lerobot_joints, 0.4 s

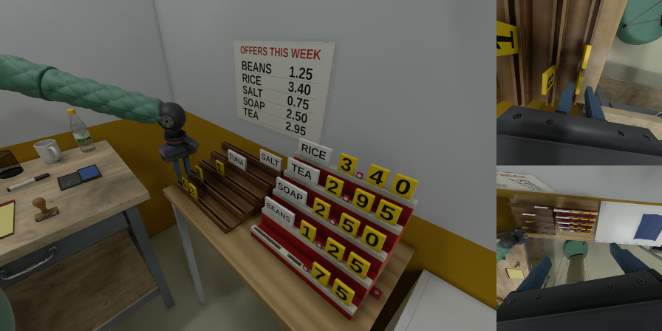R joints 136 48 -108 108 -57 98 -123, 654 -228 678, 0 0 -100, 0 -100 0, 110. L joints 69 58 -97 114 68 -73 -47, 638 289 41, 0 0 -100, -95 30 0, 22. Torso joints 889. Camera 199 -256 474, 72 45 -53, 51 -86 -3
{"right_j1.pos": 136.1, "right_j2.pos": 48.5, "right_j3.pos": -108.0, "right_j4.pos": 108.0, "right_j5.pos": -56.9, "right_j6.pos": 97.7, "right_j7.pos": -123.0, "right_grip.pos": 100, "left_j1.pos": 68.9, "left_j2.pos": 58.0, "left_j3.pos": -96.7, "left_j4.pos": 114.4, "left_j5.pos": 68.5, "left_j6.pos": -72.6, "left_j7.pos": -47.2, "left_grip.pos": 20, "t1.pos": 889.2}

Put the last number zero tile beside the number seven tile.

{"right_j1.pos": 136.0, "right_j2.pos": 48.5, "right_j3.pos": -108.0, "right_j4.pos": 108.0, "right_j5.pos": -56.9, "right_j6.pos": 97.6, "right_j7.pos": -123.0, "right_grip.pos": 100, "left_j1.pos": 67.5, "left_j2.pos": 57.3, "left_j3.pos": -97.0, "left_j4.pos": 113.1, "left_j5.pos": 67.3, "left_j6.pos": -71.5, "left_j7.pos": -47.2, "left_grip.pos": 20, "t1.pos": 889.2}
